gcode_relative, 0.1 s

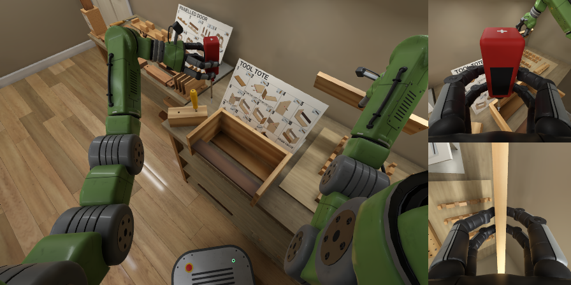R 504 -590 1095, 31 -38 -87, 56 -67 49, 9, tips 19 -11 145, 18 14 146, -18 13 146, -18 -11 146. L 651 -78 1183, 0 -94 -34, -100 -1 1, 35, tips 19 25 146, 18 -25 145, -18 -25 144, -18 26 146. Base. Camera 108 -13 1559, 55 -7 -83, -13 -99 0

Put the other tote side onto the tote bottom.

T1 G91 G1 X7.1 Y18.2 Z5.5 A-2.8 B-2.4 C0.0 S0.0
T2 G91 G1 X-0.1 Y-0.5 Z-6.3 A0.0 B0.0 C0.0 S19.7
